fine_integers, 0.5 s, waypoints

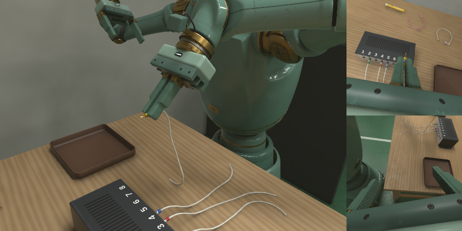R 420 -125 252, -7 77 -63, 90 33 29, 110. L 562 320 225, 72 13 -68, 17 -99 -1, 5. Camera 777 751 464, -45 -76 -46, -86 51 0
41975,-12536,25172,-12706,-20988,-9339,11000,56245,31993,22453,-28062,-2344,-12162,517

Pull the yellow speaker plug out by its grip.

41985,-12542,25198,-12706,-20996,-9345,11000,61145,31133,31763,-27837,-2548,-12332,6
